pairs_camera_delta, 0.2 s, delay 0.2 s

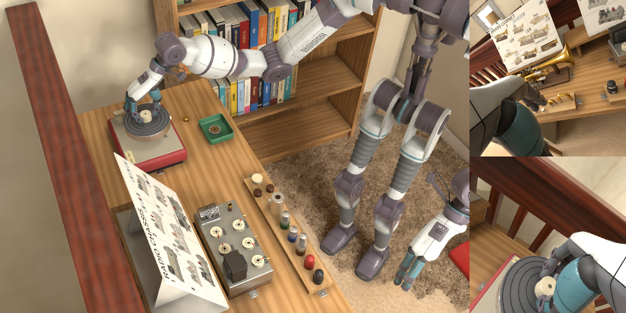R -300 -144 1758, 0 66 75, -91 31 -27, 28, tips 22 34 153, 34 82 154, 9 83 154. L 468 276 1342, 1 66 75, 68 -55 48, 119, tips 21 14 152, 30 -130 154, 6 -130 154. Base. Camera 1404, 0 -66 -75

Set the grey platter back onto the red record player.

R: position x=+2 y=+6 z=+8 rotation rx=+0.0 ry=+0.0 rz=+0.1 grip=-15 thumb thumb_x=+3 thumb_y=+32 thumb_z=-12 index index_x=-2 index_y=-15 index_z=-4 middle middle_x=-1 middle_y=-17 middle_z=-6 | L: position x=+0 y=+0 z=+0 middle middle_x=+0 middle_y=+0 middle_z=+0 | base forward=+0 left=+0 turn_left=+0.0
